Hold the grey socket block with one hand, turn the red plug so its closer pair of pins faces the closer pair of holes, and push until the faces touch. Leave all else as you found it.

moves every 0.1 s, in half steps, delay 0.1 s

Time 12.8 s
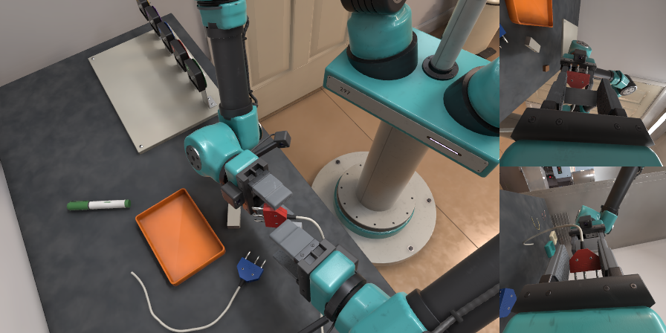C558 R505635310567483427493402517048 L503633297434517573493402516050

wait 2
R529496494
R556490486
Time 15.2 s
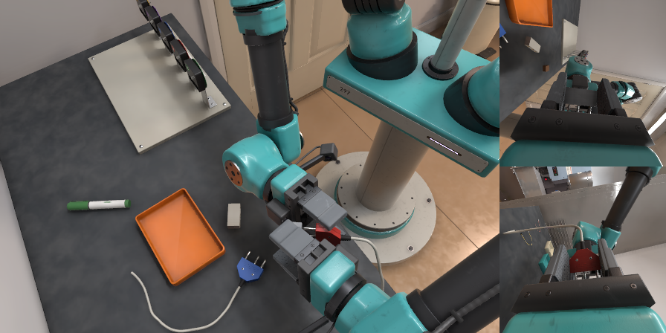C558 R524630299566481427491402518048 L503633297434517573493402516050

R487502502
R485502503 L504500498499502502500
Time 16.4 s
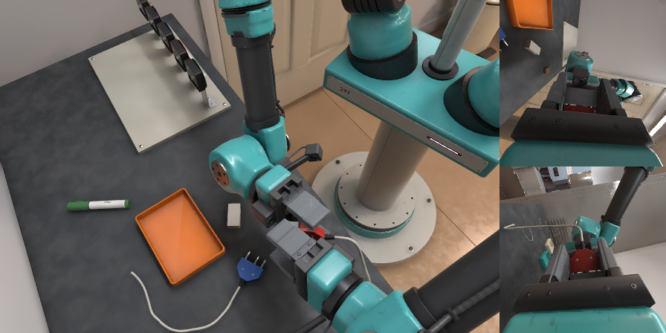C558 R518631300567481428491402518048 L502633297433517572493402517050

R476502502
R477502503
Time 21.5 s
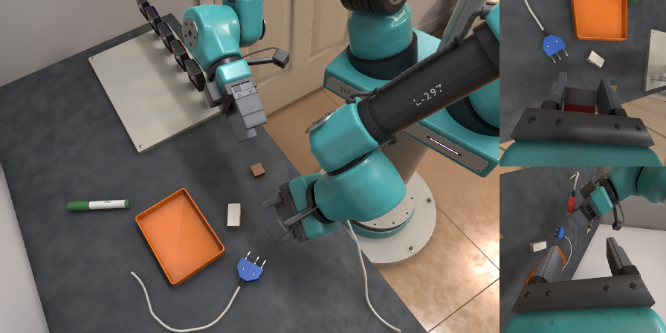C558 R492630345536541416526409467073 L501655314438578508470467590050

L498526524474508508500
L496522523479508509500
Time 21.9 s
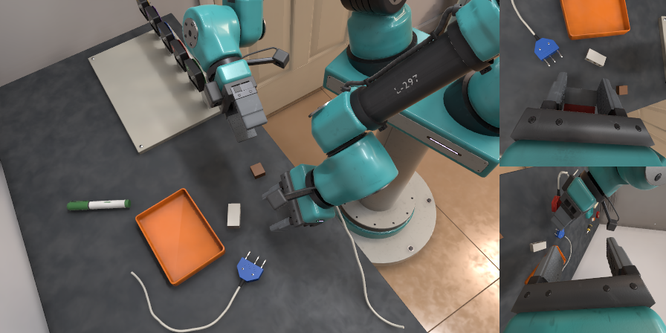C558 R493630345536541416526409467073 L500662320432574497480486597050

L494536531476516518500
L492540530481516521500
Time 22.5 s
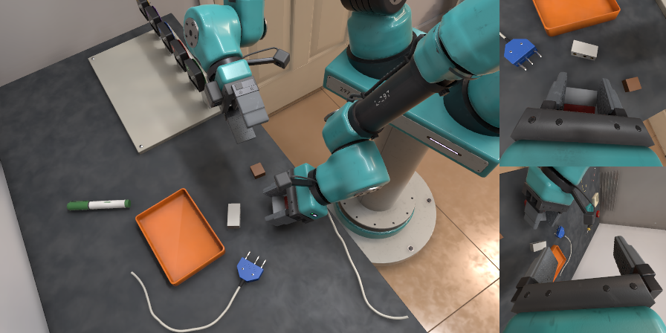C558 R492630345535541416525409466094 L499673328422563496494500600050

L500512500
hold
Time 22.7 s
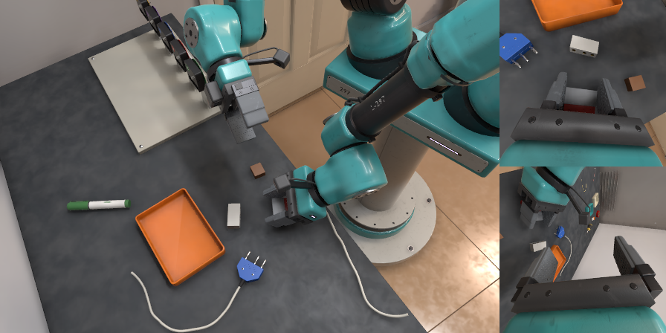C558 R492630345535541416525409466094 L499677329423563496494500600050

L500500500
hold
hold
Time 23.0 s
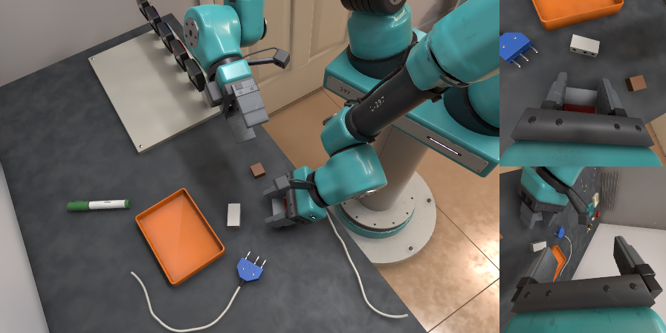C558 R492630345535541416525409466094 L499677328423563496494500600050

L500500500500500500522
hold
hold
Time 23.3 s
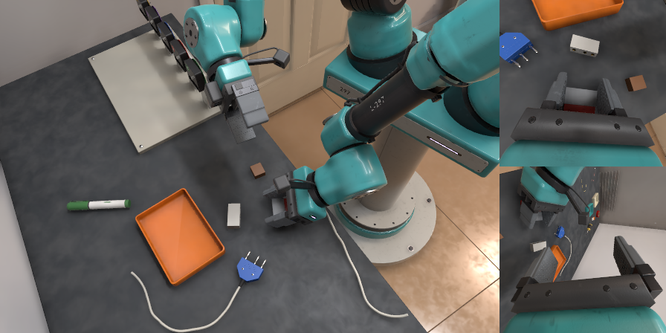C558 R492630345535541416525409466094 L499677328423563496494500600050

hold
L500500500500500500525
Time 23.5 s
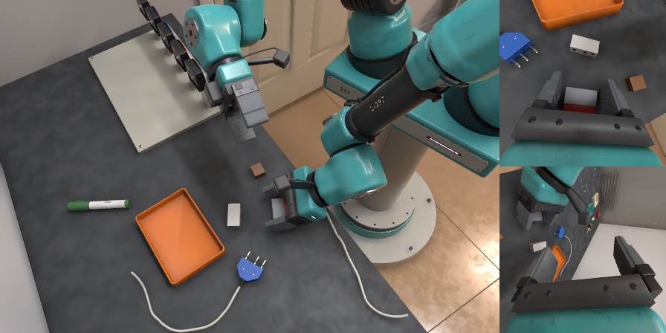C558 R492630345535541416525409466094 L499677328423563496494500600069

L506474501
L515436502
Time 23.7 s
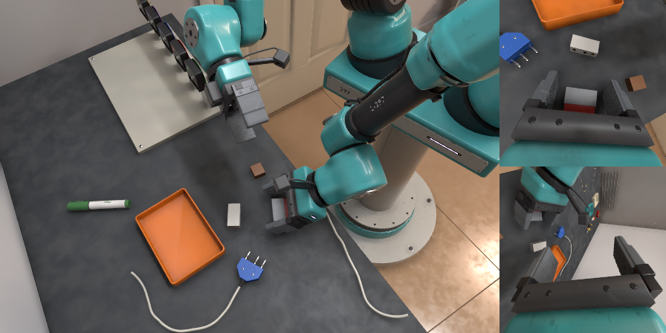C558 R492630345535541416525409466094 L499677328423563496494500600080

L531412502
L546410501
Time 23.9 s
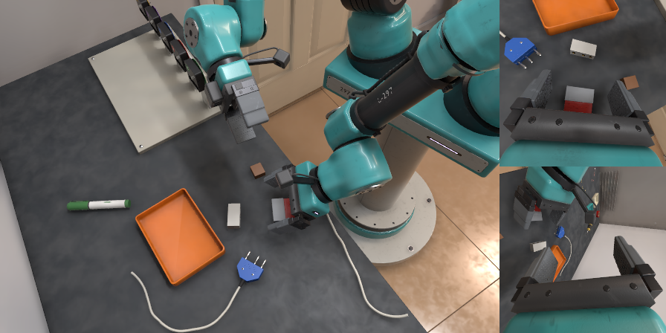C558 R493630345535541416525409466094 L500670329423563496494500600094

L541436501
L520474502
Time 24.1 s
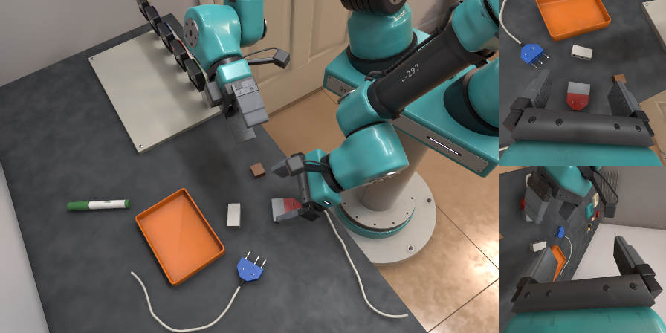C558 R492630345536541416525409466094 L505660329423563496494500600094

hold
L498500499
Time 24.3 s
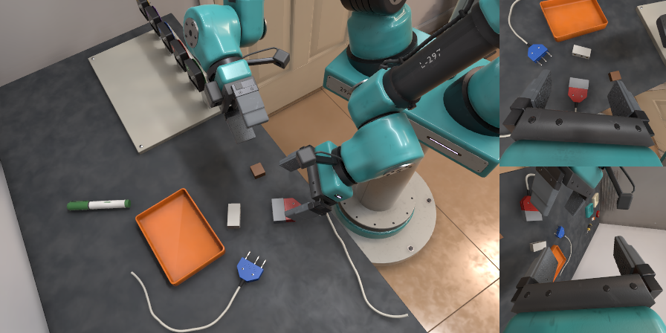C558 R492630345535541416525409466094 L508657329423563496494500600094

hold
L500500500
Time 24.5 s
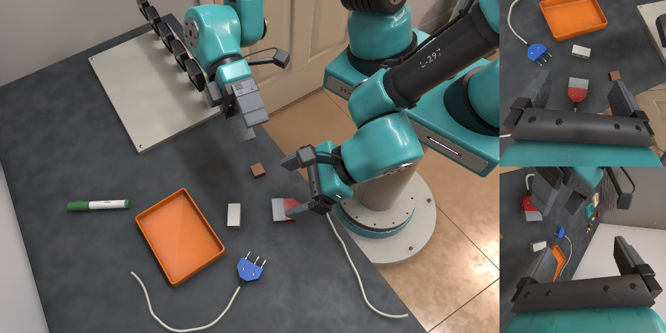C558 R493630345535541416525409466094 L507657329423563496494500600094

hold
hold
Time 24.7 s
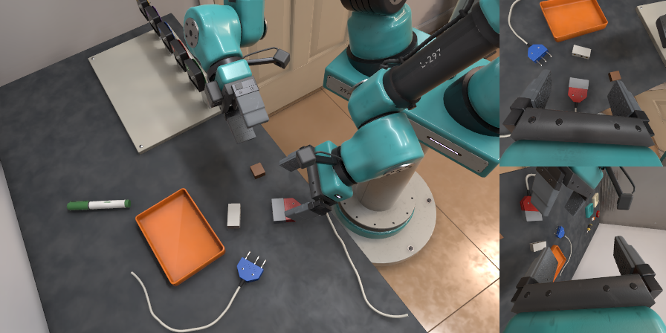C558 R493630345535541416525409466094 L507657329423563496494500600094

hold
hold
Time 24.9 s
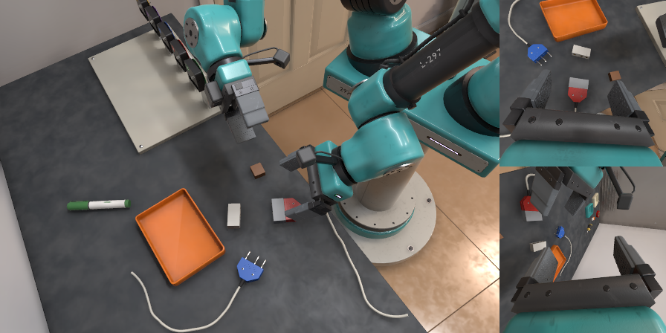C558 R493630345535541416525409466094 L507657329423563496494500600094

hold
hold
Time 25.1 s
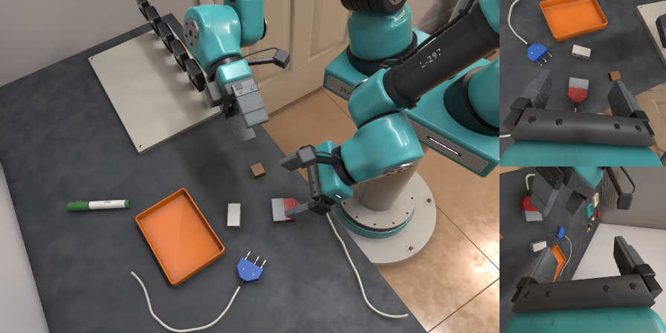C558 R492630345535541416525409466094 L507657329423563496494500600094

hold
hold
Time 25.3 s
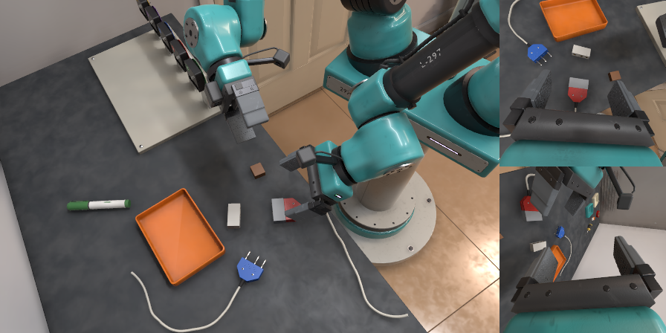C558 R492630345535541416525409466094 L507657329423563496494500600094

done
